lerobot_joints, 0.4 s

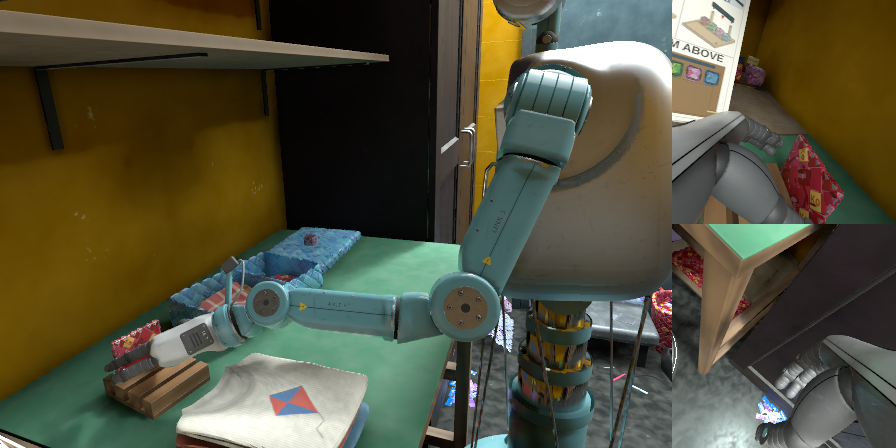R joints 0 93 -74 126 -14 -34 102, 141 -401 733, -34 0 -94, 94 0 -34, 42, tips 15 18 124, 21 75 126, 4 75 125. L joints 20 24 7 76 -14 -30 110, 622 505 862, 88 -16 -46, -18 -98 0, 96, tips 15 12 123, 21 -106 124, 4 -106 125. Torso joints 309. Base. Camera 83 973 1258, 38 -88 -30, -92 -38 -5
{"right_j1.pos": 0.2, "right_j2.pos": 93.4, "right_j3.pos": -73.8, "right_j4.pos": 126.4, "right_j5.pos": -13.8, "right_j6.pos": -34.2, "right_j7.pos": 102.3, "right_grip.pos": 44, "right_thumb_x.pos": 15.1, "right_thumb_y.pos": 18.3, "right_thumb_z.pos": 124.5, "right_index_x.pos": 21.0, "right_index_y.pos": 75.1, "right_index_z.pos": 125.7, "right_middle_x.pos": 3.9, "right_middle_y.pos": 75.1, "right_middle_z.pos": 125.4, "left_j1.pos": 20.4, "left_j2.pos": 23.9, "left_j3.pos": 7.3, "left_j4.pos": 76.3, "left_j5.pos": -13.5, "left_j6.pos": -30.5, "left_j7.pos": 110.4, "left_grip.pos": 100, "left_thumb_x.pos": 14.8, "left_thumb_y.pos": 12.1, "left_thumb_z.pos": 123.0, "left_index_x.pos": 21.1, "left_index_y.pos": -106.0, "left_index_z.pos": 124.1, "left_middle_x.pos": 4.2, "left_middle_y.pos": -106.0, "left_middle_z.pos": 125.4, "t1.pos": 309.4, "forward.pos": 0.0, "left.pos": 0.0, "turn_left.pos": 0.0}

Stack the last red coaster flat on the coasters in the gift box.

{"right_j1.pos": 0.2, "right_j2.pos": 93.4, "right_j3.pos": -73.8, "right_j4.pos": 126.4, "right_j5.pos": -13.8, "right_j6.pos": -34.1, "right_j7.pos": 102.4, "right_grip.pos": 44, "right_thumb_x.pos": 15.1, "right_thumb_y.pos": 18.3, "right_thumb_z.pos": 124.7, "right_index_x.pos": 20.9, "right_index_y.pos": 75.0, "right_index_z.pos": 126.1, "right_middle_x.pos": 3.8, "right_middle_y.pos": 74.9, "right_middle_z.pos": 125.0, "left_j1.pos": 24.7, "left_j2.pos": 21.7, "left_j3.pos": 7.3, "left_j4.pos": 69.3, "left_j5.pos": -16.9, "left_j6.pos": -27.1, "left_j7.pos": 110.8, "left_grip.pos": 100, "left_thumb_x.pos": 14.9, "left_thumb_y.pos": 11.4, "left_thumb_z.pos": 123.3, "left_index_x.pos": 21.1, "left_index_y.pos": -106.2, "left_index_z.pos": 124.1, "left_middle_x.pos": 4.3, "left_middle_y.pos": -106.6, "left_middle_z.pos": 125.4, "t1.pos": 309.5, "forward.pos": -0.1, "left.pos": 0.0, "turn_left.pos": 0.0}
